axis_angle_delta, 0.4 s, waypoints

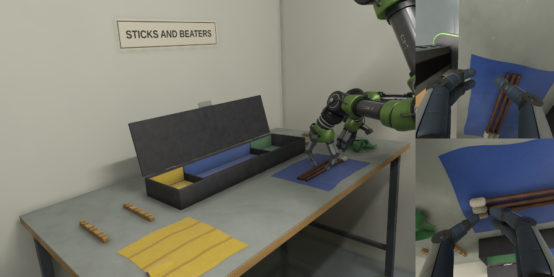R 334 -135 873, 35 1 -94, 8 100 4, 18, tips 0 -18 145, 12 17 147, -12 17 146. L 281 164 888, 0 0 -100, 100 7 0, 31, tips 0 25 145, 12 -24 146, -12 -24 146. Base. Camera -282 1231 1295, 72 -66 -24, -69 -72 -8

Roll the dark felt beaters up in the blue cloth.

right position: -1.7 -1.4 -0.2; rotation: -0.23 0.26 0.94 29.0; gripper: 1.8; thumb: 0.0 0.0 0.0; index: 0.0 0.0 0.0
left position: -0.6 -0.8 -1.0; rotation: 0.05 0.04 -1.00 1.2; gripper: 3.2; thumb: 0.0 0.0 0.0; index: 0.0 0.0 0.0; middle: 0.0 0.0 0.0
base: 0.0 0.0 0.0
